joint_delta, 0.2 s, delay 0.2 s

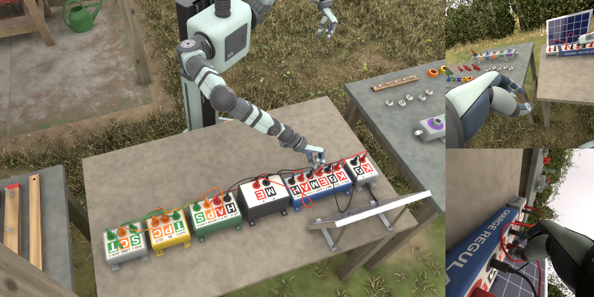R joints 100 26 45 80 1 24 -115, 700 -144 85, 70 -32 -65, 48 87 9, 1, tips 12 29 105, 13 48 106, 5 38 53, -9 36 46. L joints 170 19 -67 127 -57 -24 -22, 347 373 254, 6 -54 -84, -99 -12 0, 14, tips 13 -21 105, 12 -58 105, 6 -37 63, -8 -34 56. Torso joints 712. Base. Camera 907 -945 1238, -39 43 -81, 74 67 0

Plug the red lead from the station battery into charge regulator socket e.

R499492497497507506498499t501512496i502487495m500500500r500500500 L500500501500500500501501t500500500i500500500m500500499r500500500 B500500500
